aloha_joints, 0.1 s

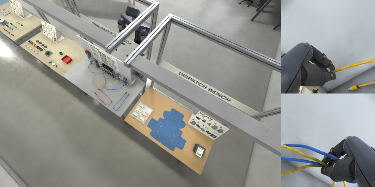R joints -1 7 -2 108 -3 -49 4, 559 -184 1025, 47 0 -88, 88 -1 47, 1, tips 15 38 125, 23 54 126, 5 56 124, -12 51 122, -28 52 109. L joints 25 8 -25 108 3 -50 1, 561 203 1031, 47 -1 -88, -88 1 -47, 1, tips 17 -39 126, 23 -56 127, 4 -55 124, -13 -49 122, -27 -51 109. Torso joints 692. Base. Camera 1400 986 2604, -36 -20 -91, -56 83 4
[0.444, 0.143, -0.444, 1.889, 0.050, -0.875, 0.019, 0.01, 0.017, -0.039, 0.126, 0.023, -0.056, 0.127, 0.004, -0.055, 0.124, -0.013, -0.049, 0.122, -0.027, -0.051, 0.109, -0.011, 0.115, -0.034, 1.883, -0.060, -0.860, 0.065, 0.02, 0.015, 0.038, 0.125, 0.023, 0.054, 0.126, 0.005, 0.056, 0.124, -0.012, 0.051, 0.122, -0.028, 0.052, 0.109, 0.692, 0.000, 0.000, 0.000]

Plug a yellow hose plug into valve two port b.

[0.529, 0.207, -0.481, 1.926, 0.121, -0.966, -0.009, 0.00, 0.018, -0.065, 0.115, 0.020, -0.041, 0.121, 0.004, -0.052, 0.122, -0.013, -0.049, 0.122, -0.027, -0.051, 0.109, 0.005, 0.174, -0.025, 1.930, -0.027, -0.964, 0.031, 0.00, 0.017, 0.062, 0.116, 0.021, 0.041, 0.121, 0.005, 0.054, 0.123, -0.013, 0.050, 0.122, -0.028, 0.053, 0.109, 0.692, 0.000, 0.000, 0.000]
